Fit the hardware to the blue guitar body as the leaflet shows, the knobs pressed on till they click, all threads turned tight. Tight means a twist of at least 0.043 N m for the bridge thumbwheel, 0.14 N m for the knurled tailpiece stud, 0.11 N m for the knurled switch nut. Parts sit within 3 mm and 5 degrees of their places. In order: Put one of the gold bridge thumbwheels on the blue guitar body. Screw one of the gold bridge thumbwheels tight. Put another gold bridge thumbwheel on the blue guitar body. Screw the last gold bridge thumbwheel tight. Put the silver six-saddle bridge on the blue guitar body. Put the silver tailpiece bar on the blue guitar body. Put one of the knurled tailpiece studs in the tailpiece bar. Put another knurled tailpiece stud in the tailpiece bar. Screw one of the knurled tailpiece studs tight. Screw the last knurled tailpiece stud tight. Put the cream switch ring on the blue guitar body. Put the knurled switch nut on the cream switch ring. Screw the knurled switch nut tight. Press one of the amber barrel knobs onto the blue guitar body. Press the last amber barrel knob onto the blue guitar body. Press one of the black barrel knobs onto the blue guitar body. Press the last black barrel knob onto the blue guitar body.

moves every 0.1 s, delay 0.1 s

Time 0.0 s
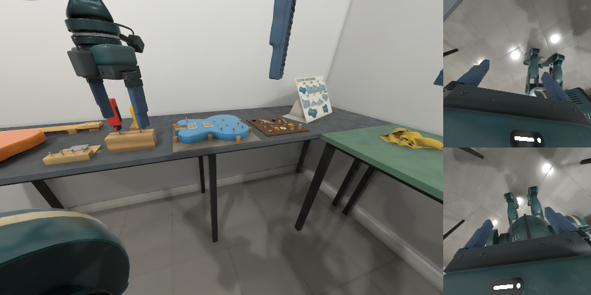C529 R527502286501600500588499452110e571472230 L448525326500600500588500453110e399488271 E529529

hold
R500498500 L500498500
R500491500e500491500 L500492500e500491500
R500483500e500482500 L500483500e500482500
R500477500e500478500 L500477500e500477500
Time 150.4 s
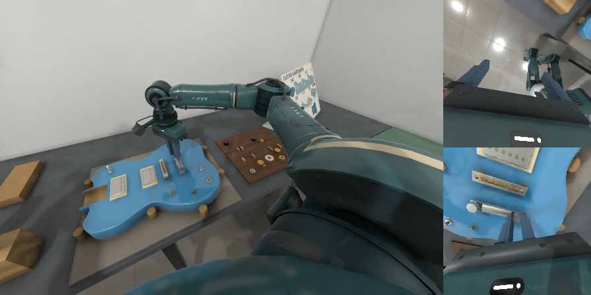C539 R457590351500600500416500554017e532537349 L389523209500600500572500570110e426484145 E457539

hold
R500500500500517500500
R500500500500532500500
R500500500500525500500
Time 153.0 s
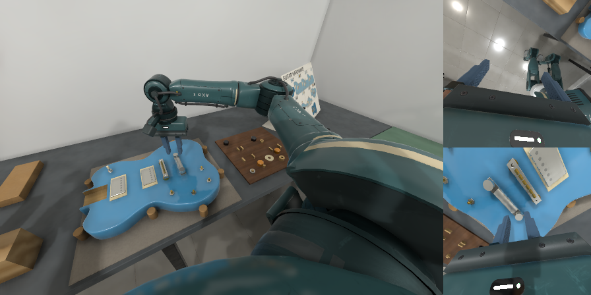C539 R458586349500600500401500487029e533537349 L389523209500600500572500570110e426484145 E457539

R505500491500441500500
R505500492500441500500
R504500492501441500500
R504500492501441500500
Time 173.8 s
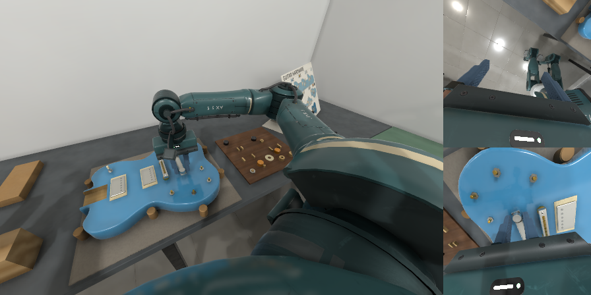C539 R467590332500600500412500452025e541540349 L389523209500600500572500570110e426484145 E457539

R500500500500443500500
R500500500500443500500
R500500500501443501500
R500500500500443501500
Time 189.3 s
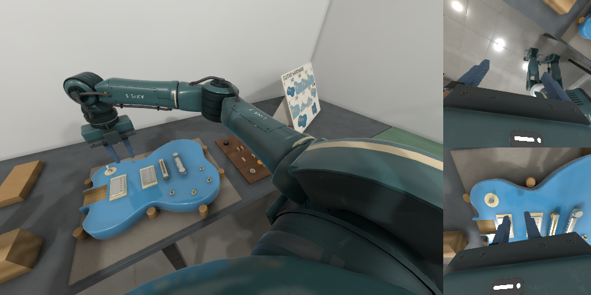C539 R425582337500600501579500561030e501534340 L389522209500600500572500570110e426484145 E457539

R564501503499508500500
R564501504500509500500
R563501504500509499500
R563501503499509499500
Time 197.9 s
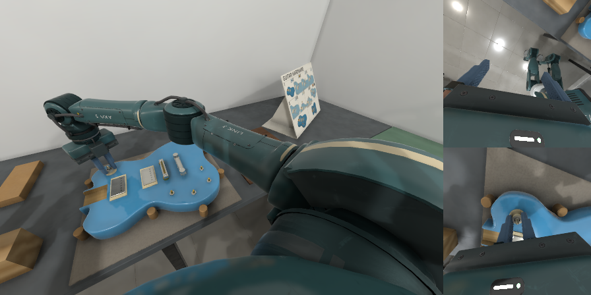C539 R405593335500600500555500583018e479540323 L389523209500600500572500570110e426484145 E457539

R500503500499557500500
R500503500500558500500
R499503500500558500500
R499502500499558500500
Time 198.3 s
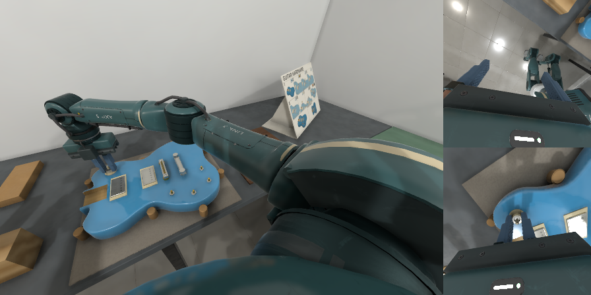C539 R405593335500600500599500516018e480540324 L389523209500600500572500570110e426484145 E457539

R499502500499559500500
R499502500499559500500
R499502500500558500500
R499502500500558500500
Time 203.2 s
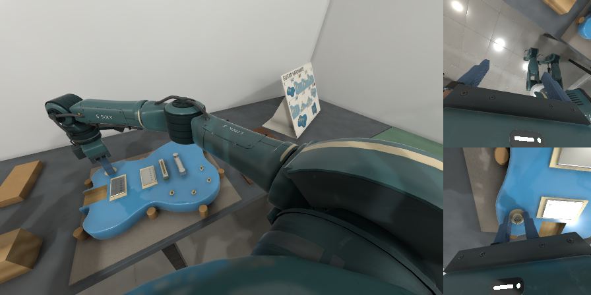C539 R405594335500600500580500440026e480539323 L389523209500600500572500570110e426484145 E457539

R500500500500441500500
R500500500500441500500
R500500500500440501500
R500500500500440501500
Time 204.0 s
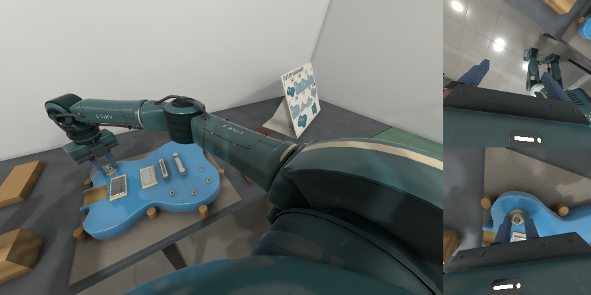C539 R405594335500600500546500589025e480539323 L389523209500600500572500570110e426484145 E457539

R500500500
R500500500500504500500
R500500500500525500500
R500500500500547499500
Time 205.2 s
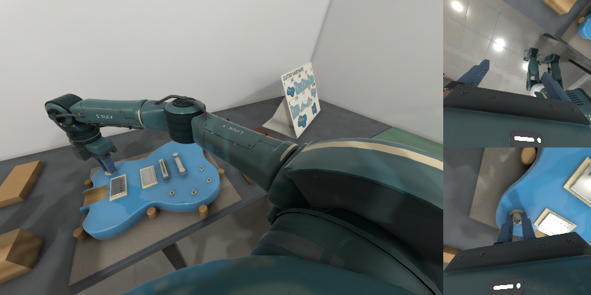C539 R406594335500600500590500456018e480539324 L389523209500600500572500570110e426484145 E457539

R499500500500560500500
R499500500500560500500e500504500 Le500500500
R499500500500560500500
R499500500500560500500
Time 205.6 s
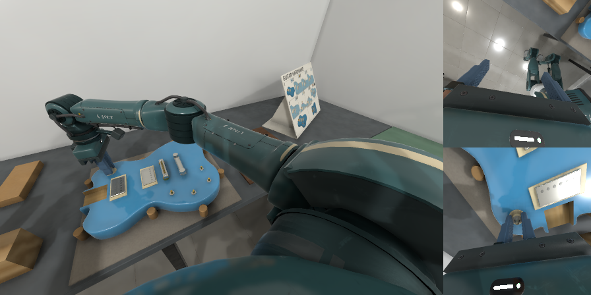C539 R406594335500600500522500403018e480540324 L389523209500600500572500570110e426484145 E457539

R499500500500560500500
R499500501500560500500
R499500501499559500500
R499500501500560500500
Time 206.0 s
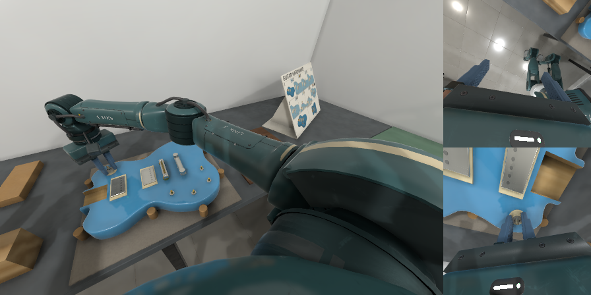C539 R406594334500600500439500421018e480540324 L389523209500600500572500570110e426484145 E457539

R499500501500560500500
R499500501500560500500
R499500501500560500500
R500500501500559500500
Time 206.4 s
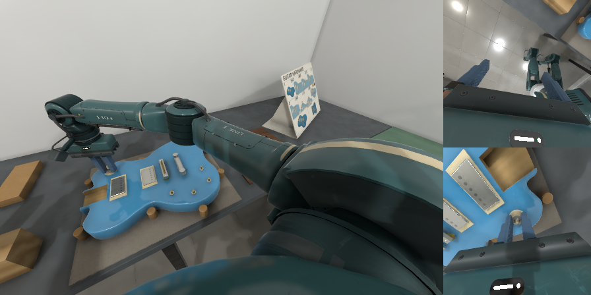C539 R405594334500600500400500497018e480541324 L389523209500600500572500570110e426484145 E457539

R500500501500559500500
R500500501500560499500
R500500501499560499500
R500500501499556500500
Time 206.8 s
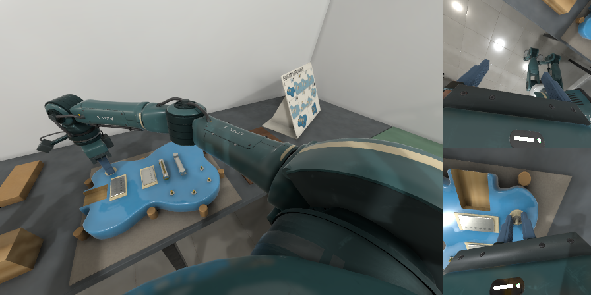C539 R405594334500600500434500575018e480541323 L389523209500600500572500570110e426484145 E457539

R500500501500535500500
R500500501500513500500
hold
hold
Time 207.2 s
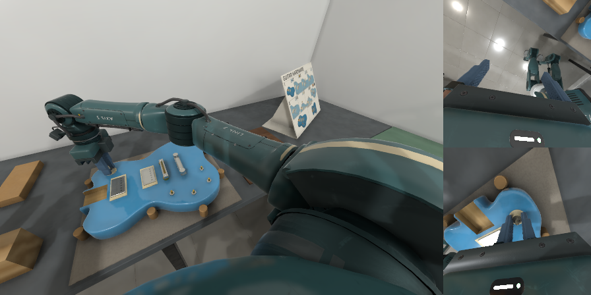C539 R405594335500600500481500598018e480541323 L389523209500600500572500570110e426484145 E457539

R500500501500500500510
R500500501500500500508
hold
hold
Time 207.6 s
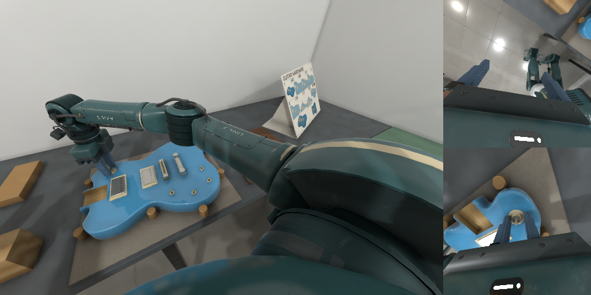C539 R405594335500600500482500598026e480541323 L389523209500600500572500570110e426484145 E457539

R500500499500495500500
R500500499500475500500
R500500500500454500500
R500500500500443500500
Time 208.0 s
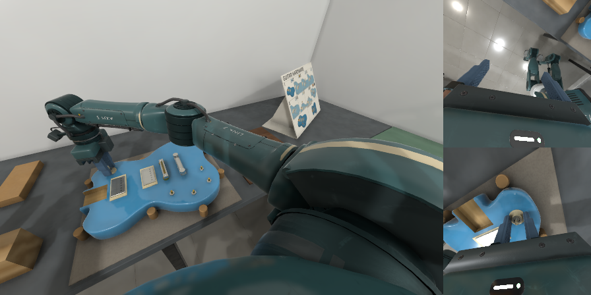C539 R405594335500600500467500594026e480541323 L389523209500600500572500570110e426484145 E457539

R500500500501440500500
R500500500501440501500
R500500500500440501500
R501500501500440500500
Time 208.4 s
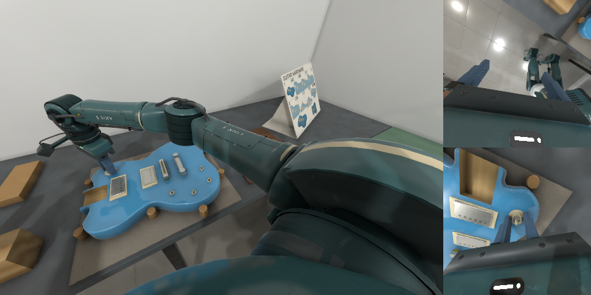C539 R405594335500600500407500536026e480541323 L389523209500600500572500570110e426484145 E457539

R500500500500440500500
R500500500500441500500
R500500500501441501500
R500500500501440501500
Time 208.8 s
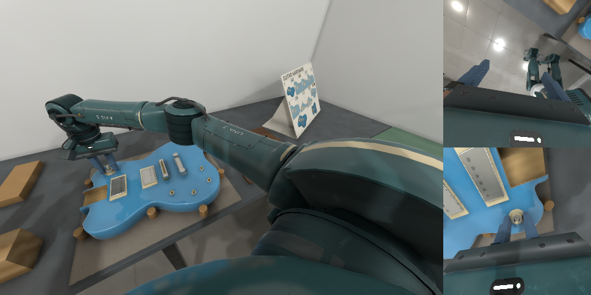C539 R405594335500600500413500451026e480540323 L389523209500600500572500570110e426484145 E457539

R500500500500440500500
R500500499500440500500
R500500500500440500500
R500500501500440500500
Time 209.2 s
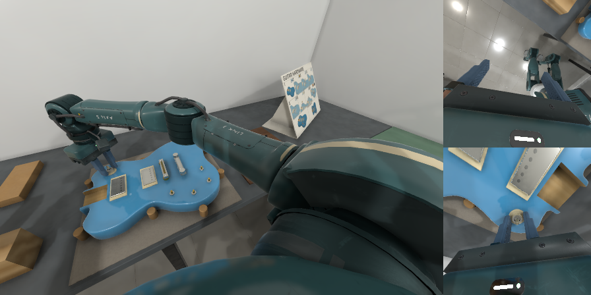C539 R405594334500600500482500402026e480540324 L389523209500600500572500570110e426484145 E457539

R500500500500440501500
R500500500500440501500
R500500500501441501500
R499499500501441500500
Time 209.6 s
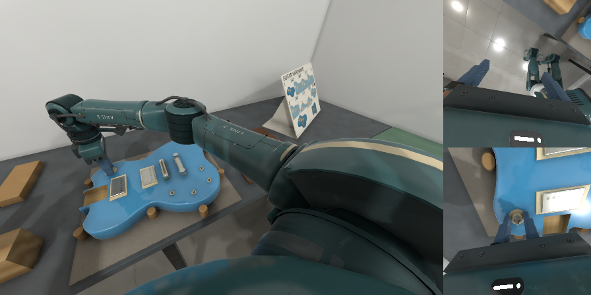C539 R406594335500600500565500424026e480540324 L389523209500600500572500570110e426484145 E457539

R500499500500440500500
R500500500500440500500
R500500500500440500500
R500500500500441500500
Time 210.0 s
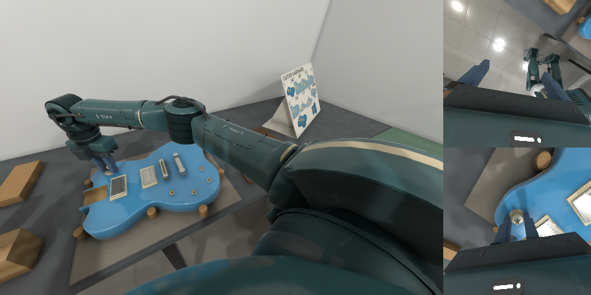C539 R405594335500600500600500502026e480540323 L389523209500600500572500570110e426484145 E457539

R500500500500441501500
R500500500500440501500
R500500500500444500474
R500500500501465500500
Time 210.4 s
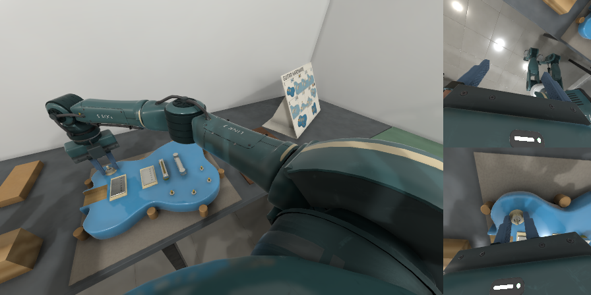C539 R405594335500600500563500578026e480539324 L389523209500600500572500570110e426484145 E457539

R500500500501487500500
R500500500500498500500
R500500500500504500500
R500500500500525500500
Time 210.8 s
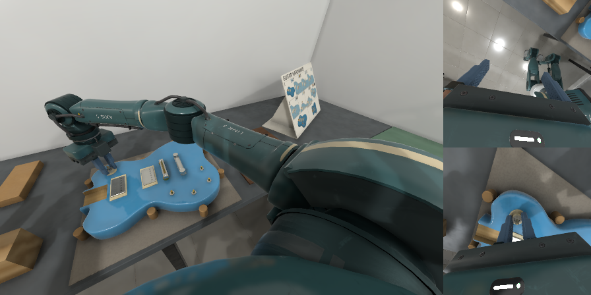C539 R405594335500600500535500594018e480539323 L389523209500600500572500570110e426484145 E457539

R500500500500547500500
R500500500499557500500
R500500500499559500500
R500500500499560499500
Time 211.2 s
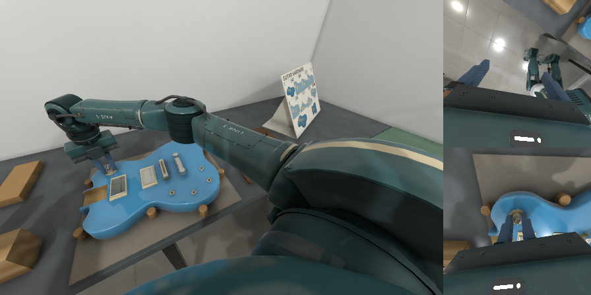C539 R405594335500600500580500560018e480539324 L389523209500600500572500570110e426484145 E457539

R500500500500559499500
R500500500500559500500
R500500500500559500500
R499500500500560500500
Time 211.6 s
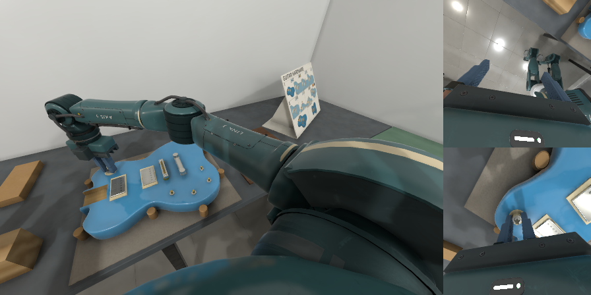C539 R406594335500600500597500477018e480539323 L389523209500600500572500570110e426484145 E457539

R499500500500560500500
R499500500500560500500
R499500500500560500500
R499500500499560500500
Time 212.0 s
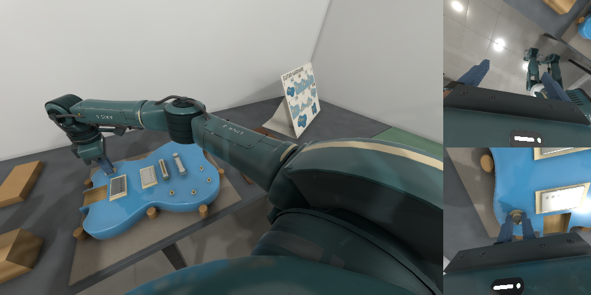C539 R406594335500600500544500410018e480539324 L389523209500600500572500570110e426484145 E457539

R499500500499560500500
R499500500500560500500e500504499
R499500501500560500500
R499500501500559500500
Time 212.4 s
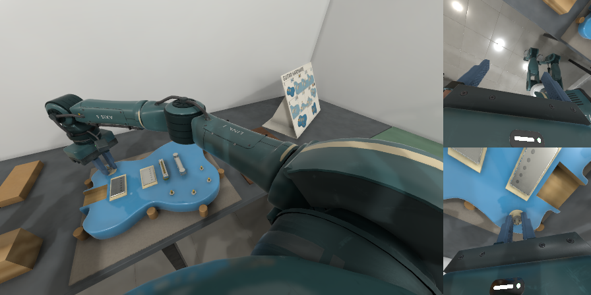C539 R406594335500600500458500409018e480540324 L389522209500600500572500570110e426484146 E457539

R499500501500559500500
R499500501500560500500
R499500501500560500500
R499500501500560500500
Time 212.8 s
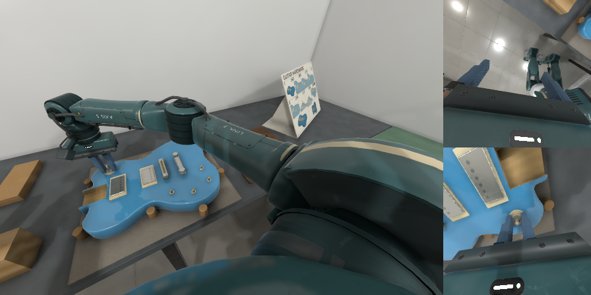C539 R405593334500600500403500474018e480540324 L389522209500600500572500570110e426484146 E457539

R500500501500560500500
R500500501500560499500
R500500501500559499500
R500500501500560500500
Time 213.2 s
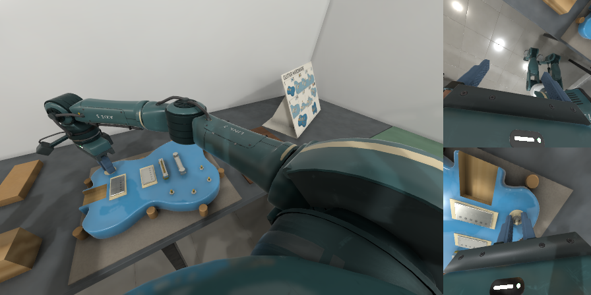C539 R405593334500600500418500558018e480540324 L389522209500600500572500570110e426484146 E457539

R500500501500556500500
R500500501500536500500
hold
R500500501500502500500
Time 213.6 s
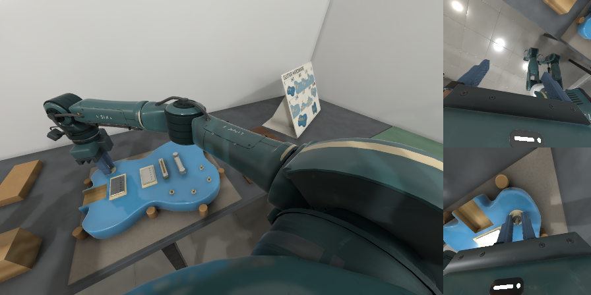C539 R405593335500600500479500598018e480540324 L389522209500600500572500570110e426484146 E457539

hold
R500500501500500500510
R500500501500500500508
hold
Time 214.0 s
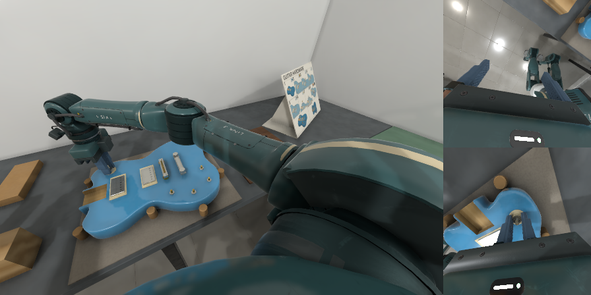C539 R405593335500600500481500598022e480540323 L389522209500600500572500570110e426484146 E457539

hold
R500500499500496500500
R500500499500478500500
R500500500500458500500
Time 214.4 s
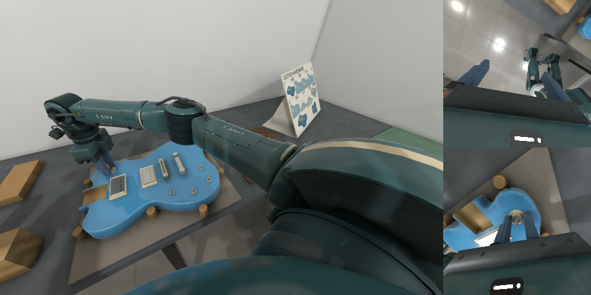C539 R405593335500600500479500598026e480540323 L389522209500600500572500570110e426484146 E457539

R500500500500448500500
R500500500500447500500
R500500500500447500500
R500500500500446500500
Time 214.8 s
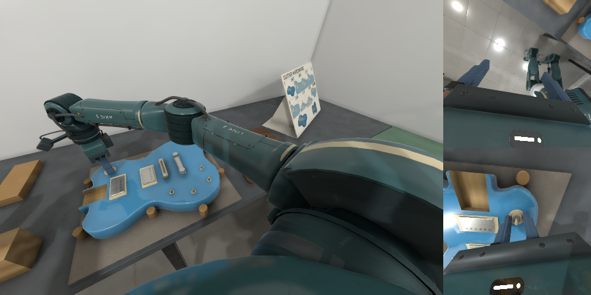C539 R405593335500600500422500562026e480540323 L389522209500600500572500570110e426484146 E457539

R500500500500446501500
R500500500500446501500
R500500500501446500500
R500500500501447500500
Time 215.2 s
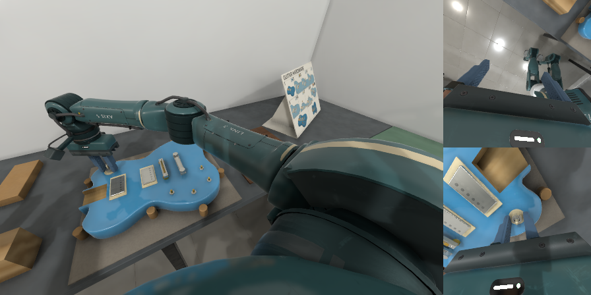C539 R405593335500600500401500487026e480540324 L389522209500600500572500570110e426484146 E457539

R500500500500447500500
R500500500500446500500
R500500500500446501500
R500500500500447501500
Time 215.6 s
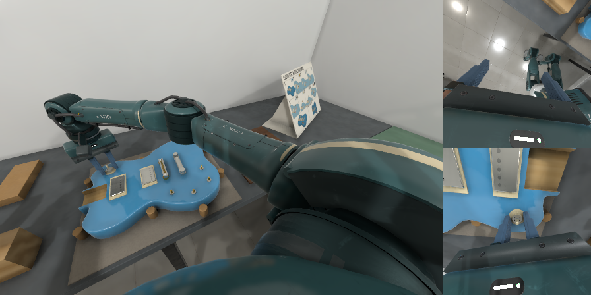C539 R405593335500600500439500421026e480540323 L389522209500600500572500570110e426484146 E457539

R500500501500447500500
R500500500500446500500
R500500499500446500500
R500500500500450501474
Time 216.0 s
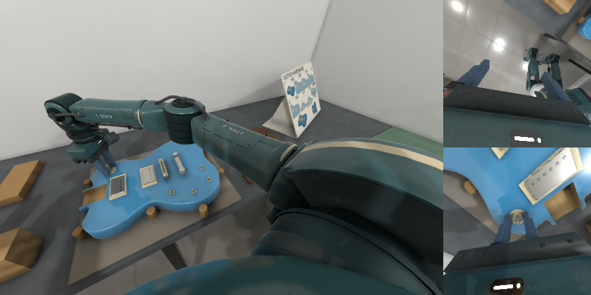C539 R405593335500600500514500401026e480539323 L389522209500600500572500570110e426484146 E457539

R500500500500468501500
R500500500500488500500
hold
R500500500500504500500
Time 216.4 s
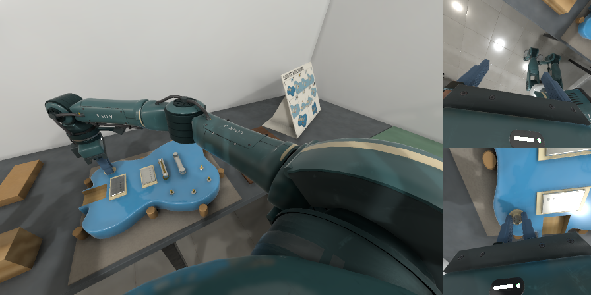C539 R405593335500600500558500419019e480539324 L389522209500600500572500570110e426484146 E457539

R500500501500523500500
R500500501500544500500
R500500501500555500500
R500500500500556500500
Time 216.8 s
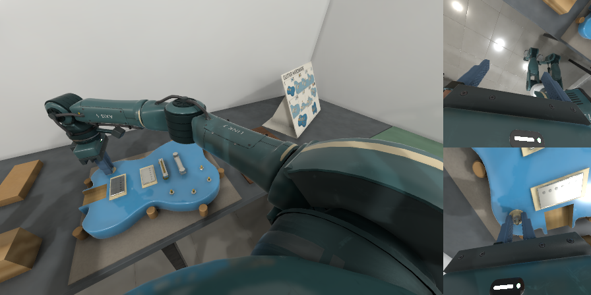C539 R405593335500600500529500404019e480539324 L389522209500600500572500570110e426484146 E457539

R500500500500556499500
R500500500499556499500
R500500500500557500500
R500500501500557500500
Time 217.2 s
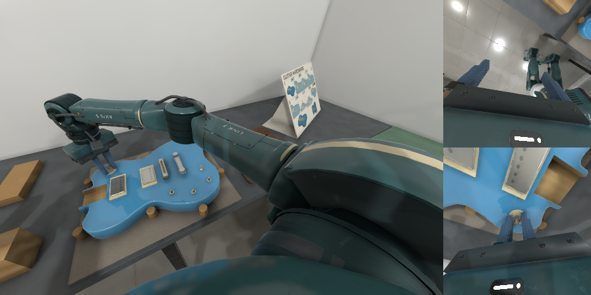C539 R405593335500600500449500414019e480539323 L389522209500600500572500570110e426484146 E457539

R500500501500556500500
R500500500500556500500
R500500500500556500500
R500500500499556500500
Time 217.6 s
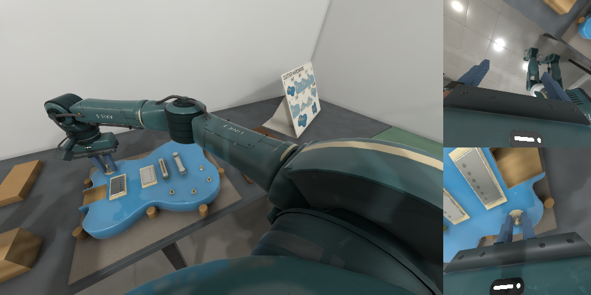C539 R405593335500600500402500479019e480539324 L389522209500600500572500570110e426484146 E457539

R500500500499556500500
R500500500499553499500
R499500500500534499500
R499500500500513500500
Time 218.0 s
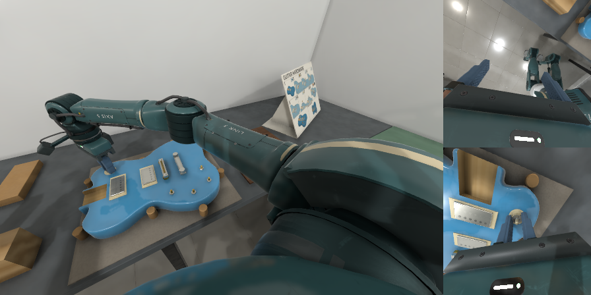C539 R406593335500600500417500556019e480540324 L389522209500600500572500570110e426484146 E457539

hold
hold
R499500500500518500500
R499500500500532500500e500504500 Le500499500
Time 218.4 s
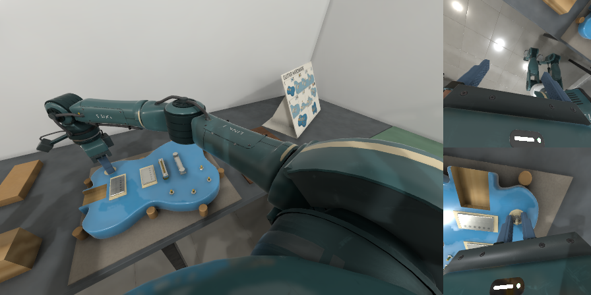C539 R405593335500600500424500565018e480540323 L389522209500600500572500570110e426484146 E457539

R500500501500525500500
R500500501
hold
hold
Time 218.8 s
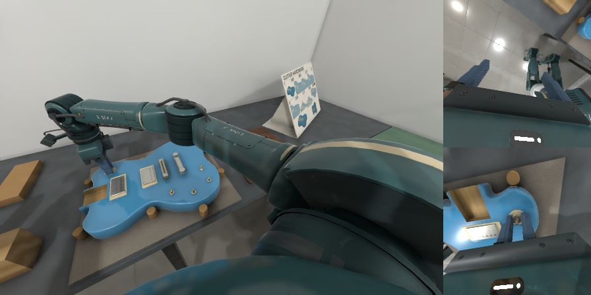C539 R405594335500600500448500585019e480541323 L389522209500600500572500570110e426484146 E457539

R500500501501500500510
R500500501501500500509
R500500500500500500500
hold
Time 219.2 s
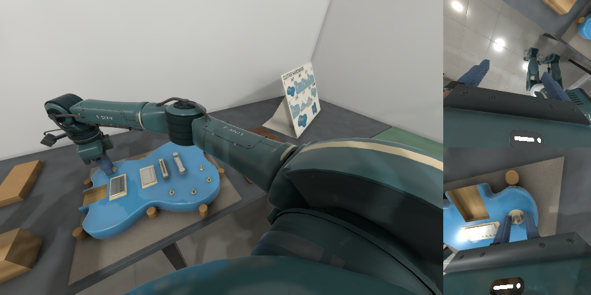C539 R405594335500600500448500586027e480541323 L389522209500600500572500570110e426484146 E457539

R500496499
R500490500
R505480501500498500508
R514469502500494500500
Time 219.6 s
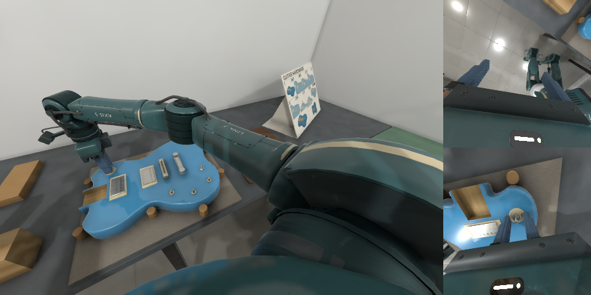C539 R406591335500600500448500585027e480540323 L389522209500600500572500570110e426484146 E457539

R528471504500489500500
R545485506500485500500
R556496508500481500500
R561500509500479500500
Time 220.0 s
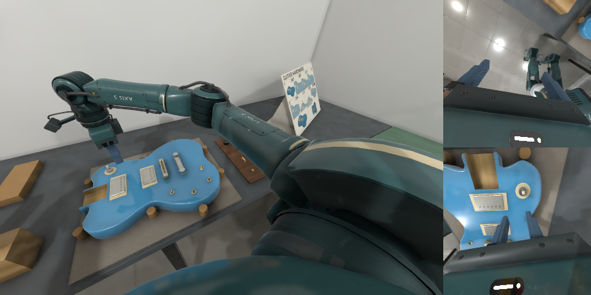C539 R420581337500600501434499575035e492536334 L389522209500600500572500570110e426484146 E457539

R562501508500478499500
R562501508500477499500
R562501508499476499500
R562501508499475499500
